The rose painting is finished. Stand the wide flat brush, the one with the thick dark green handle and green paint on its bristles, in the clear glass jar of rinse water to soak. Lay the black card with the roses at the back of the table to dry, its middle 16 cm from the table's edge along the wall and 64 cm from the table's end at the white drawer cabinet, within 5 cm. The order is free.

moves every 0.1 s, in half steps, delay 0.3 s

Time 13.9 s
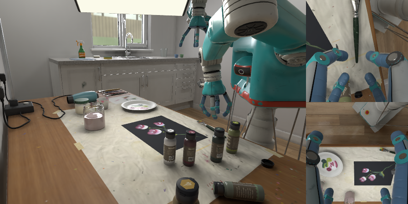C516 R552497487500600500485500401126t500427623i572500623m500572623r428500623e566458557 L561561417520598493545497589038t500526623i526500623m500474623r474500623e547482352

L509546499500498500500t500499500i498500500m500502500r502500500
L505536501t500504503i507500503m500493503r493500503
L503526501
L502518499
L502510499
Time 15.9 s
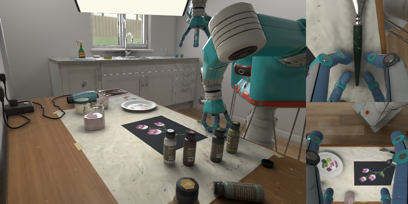C516 R552497487500600500485500401126t500427623i572500623m500572623r428500623e566458557 L563577417518598493543498590036t500524624i521500621m500476623r476500623e544494355

L505508497t500494500i499500502m500505500r505500500
Lt500495500i499500502m500505500r505500500e498502504
Lt500495500i499500502m500505500r505500500
L506506499t500495500i499500502m500505500r505500500
Lt500495500i499500502m500505500r506500500
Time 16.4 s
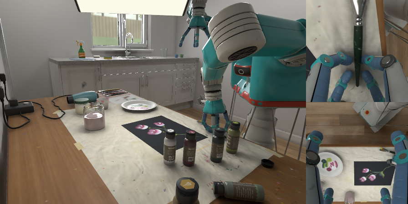C516 R552497487500600500485500401126t500427623i572500623m500572623r428500623e566458557 L563577417518598493543498590024t500518623i518500621m500480623r480500623e544493355

Lt500501500i504500502m500505500r506500500
Lt500501500m500505500r506500500
Lm500499500r506500500
Lt500495498i498500500m500503498r505500497
Lt500491496i493500498m500508496r509500494
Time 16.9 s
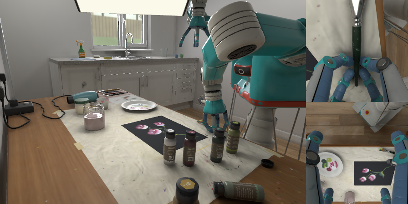C516 R552497487500600500485500401126t500427623i572500623m500572623r428500623e566458557 L563577417519598493543498590016t500515624i516500621m500486623r487500624e544493355

Lt500488495i489500496m500512494r512500492
Lt500491495i490500496m500512494
Lt500492496
Lm501512494r509500495
Lm501512494
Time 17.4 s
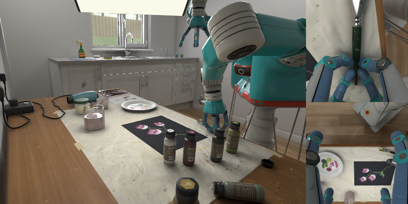C516 R552497487500600500485500401126t500427623i572500623m500572623r428500623e566458557 L563578417519598493543498590012t500512622i514500621m500487622r490500622e544493356

L503502498
L503498498m501511494
L503490498m501512494
L499476498498502501500m502512494
L490464499497506502500t500496498i493500497m502508496r505500497
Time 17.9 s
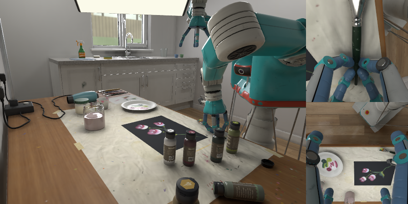C516 R552497487500600500485500401126t500427623i572500623m500572623r428500623e566458557 L563577417519598493543498590012t500512622i514500621m500487622r490500622e544493356

L476456503493510504500m502508496
L463452504489514509500m502508496
L449454505486522511500m502508497r505500498
L439456507482528513500m502508497
L436456506481528514500i493500497m502508496e485464540
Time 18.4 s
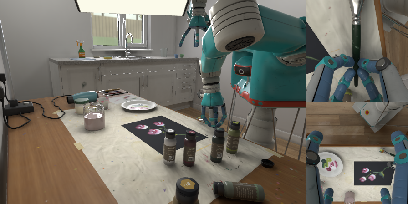C516 R552497487500600500485500401126t500427623i572500623m500572623r428500623e566458557 L558568417515598487549505587011t500511622i514500621m500487622r490500622e543486357

L433456506481528514500m502508496e488464538
L433456506481530514500m502508496e490468534
L433456506481530514500i492500496m502508496e492470537
L435456505481528514500m503508496
L435456505482528516500m503508496r504500498
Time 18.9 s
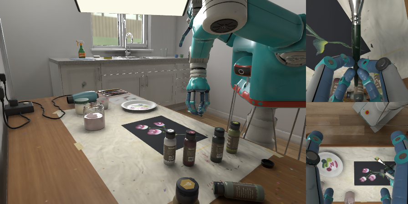C516 R552497487500600500485500401126t500427623i572500623m500572623r428500623e566458557 L540556418496595468569526568010t500511622i514500621m500487622r490500622e539477368

L433458506483530515500t501497499m503508496
L433458506482530513500t501497499m503508496
L435456505481528514500t501497499m503508496
L435456505482528516500i491500495m503508495
L435458505482530516500m503508495
